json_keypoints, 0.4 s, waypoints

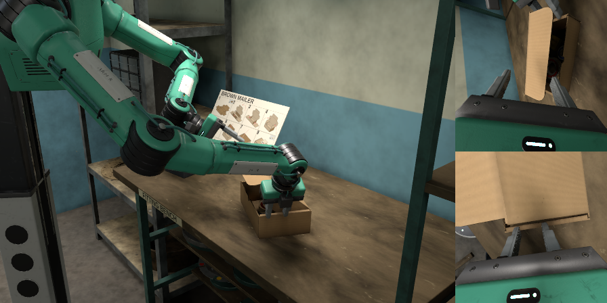R 637 -179 85, -5 42 -91, 99 12 0, 39. L 527 -24 217, 81 -18 -56, -56 4 -83, 75. Base. Camera 430 -1245 669, 6 94 -35, 100 -7 -1
{"right": {"points": [643.0, -229.8, 193.9, 607.7, -182.9, 85.2, 666.6, -176.0, 85.2]}, "left": {"points": [429.9, -2.5, 283.4, 500.7, -22.0, 177.2, 553.8, -26.0, 255.8]}, "base": [0.0, 0.0, 0.000]}

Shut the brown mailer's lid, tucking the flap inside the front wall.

{"right": {"points": [643.4, -229.1, 188.2, 607.7, -182.8, 79.3, 667.1, -175.9, 79.1]}, "left": {"points": [531.6, -36.1, 328.1, 534.1, -45.0, 199.4, 621.7, -43.8, 236.0]}}
